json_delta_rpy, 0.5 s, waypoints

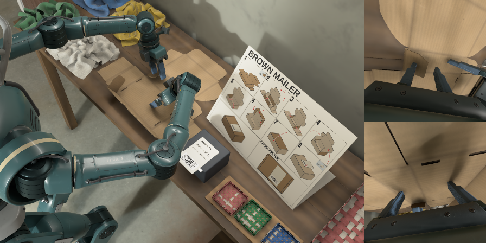R 568 -90 18, 1 58 -81, -100 1 0, 110. L 613 -3 39, -1 -26 -96, -5 -96 26, 45. Base. Camera 9 -779 1094, 40 43 -81, 73 -68 0

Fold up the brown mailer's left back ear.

{"right": {"position": {"x": 0.3, "y": -2.2, "z": -15.6}, "rotation": {"roll": -1.3, "pitch": -1.9, "yaw": 0.2}}, "left": {"position": {"x": 1.4, "y": 24.0, "z": 26.4}, "rotation": {"roll": 3.8, "pitch": -0.5, "yaw": 0.0}}, "base": {"forward": 0.0, "left": 0.1, "turn_left": 0.0}}
